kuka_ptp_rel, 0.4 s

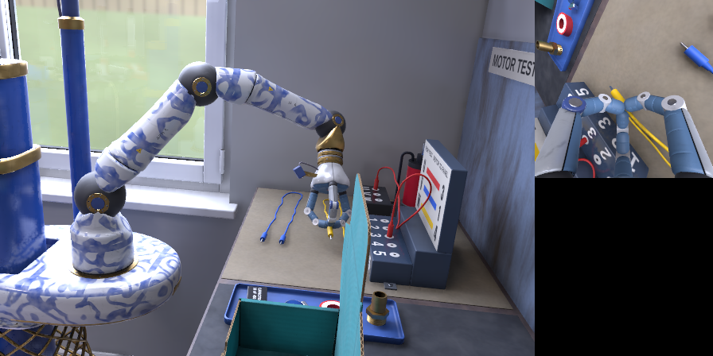R joints -18 35 1 78 -35 78 -68, 582 30 53, 7 -57 -82, -11 81 -57, 2, tips 0 -8 130, 9 4 132, -9 3 132. Torso joints 335. Base. Camera 530 -1001 496, -9 95 -31, 99 11 6

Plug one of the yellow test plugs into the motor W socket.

PTP_REL {A1 2.75, A2 -4.18, A3 0.01, A4 -5.64, A5 9.10, A6 2.05, A7 8.25}
GRIP(0.0)
